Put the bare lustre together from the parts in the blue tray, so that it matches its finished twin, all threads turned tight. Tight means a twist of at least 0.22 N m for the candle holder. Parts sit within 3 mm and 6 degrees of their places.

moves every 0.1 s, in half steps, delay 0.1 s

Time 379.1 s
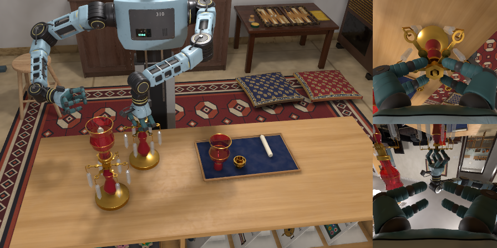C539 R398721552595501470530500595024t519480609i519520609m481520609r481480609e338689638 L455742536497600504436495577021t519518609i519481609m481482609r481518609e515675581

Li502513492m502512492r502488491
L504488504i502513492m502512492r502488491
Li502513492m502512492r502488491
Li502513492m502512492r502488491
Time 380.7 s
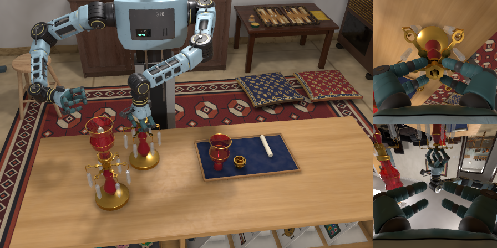C539 R398721552595501470530500595024t519480609i519520609m481520609r481480609e338689638 L454742536497600504436494577021t519518609i519481609m481482609r481518609e515676581

L502512502i502513492m502512492r502488491
L502510502500498500500i502513492m502512492r502488491
L502500502500500500500i502513492m502512493r502488492
Li502513492m502512493r502488492
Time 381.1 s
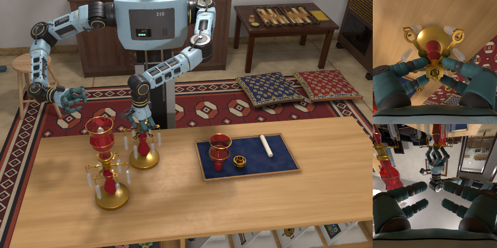C539 R398721553595501470530500595024t519480609i519520609m481520609r481480609e338689638 L454744536497600504434495575021t519518609i519481609m481482609r481518609e515676582

Li502513492m502512493r502488492
Li502513492m502512493r502488492
Lt500490493i502513492m502512493r502488492
Li502513492m502512493r502488492
Lt500494496i501508495m501507496r501492495
L502500502500498500500t500499499i500501499m500501499r500499499
Lt500502500i500498500m500498500r500502500
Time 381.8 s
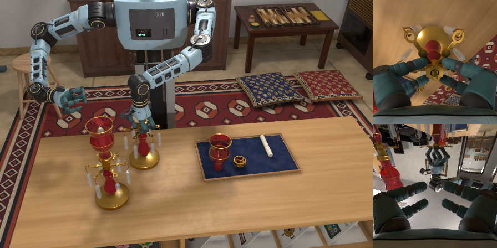C539 R398721552595501470530500595024t519480609i519520609m481520609r481480609e338689638 L454744536497600504435495575021t519518609i519481609m481482609r481518609e515676582

Lt500504500i500496500m500496500r500504500
Lt500506500i500494500m500494500r500506500
Lt500504501i500495501m500494501
Lm500497501
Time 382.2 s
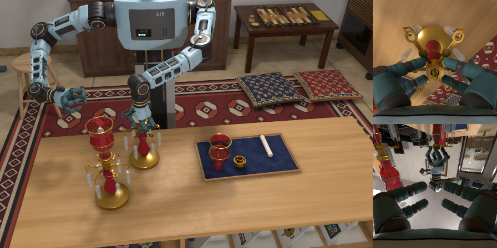C539 R398721552595501470530500595024t519480609i519520609m481520609r481480609e338689638 L454743536497600504434495575028t519522609i519478609m481478609r481522609e515676582

Lr500501501
L502494502
L502474502
L502454502
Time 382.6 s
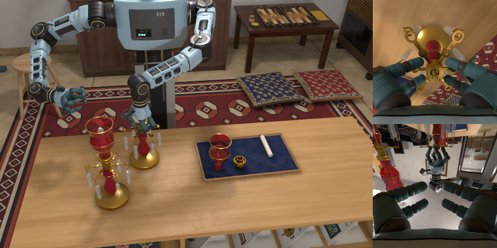C539 R398721552595501470530500595024t519480609i519520609m481520609r481480609e338689638 L454743536497600504434495575033t519524610i519475609m481475610r481524609e515676581

L502438502
L502440504
L502458504
hold
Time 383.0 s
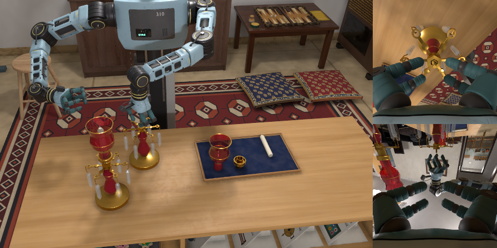C539 R398721552595501470530500595024t519480609i519520609m481520609r481480609e338689638 L454734536497600504434495575033t519524610i519475609m481475610r481524610e516672581

hold
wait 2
L502500502t500501501i500499501m500499501r500501501
Lt500508510i500492510m500492510r500508510
Lt500521518i500478519m500477519r500523519
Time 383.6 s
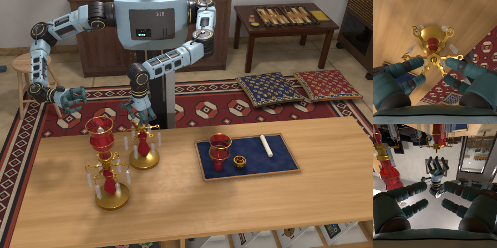C539 R398721552595501470530500595024t519480609i519520609m481520609r481480609e338689638 L454732536497600504434495575033t519524610i519475610m481475610r481524610e517671581

Lt500534519i500470520m500470520r500531520
Lt500532511i500468512m500468512r500532512
Li500480505m500480505r500520505
Lt500508500i500488500m500487500r500512500
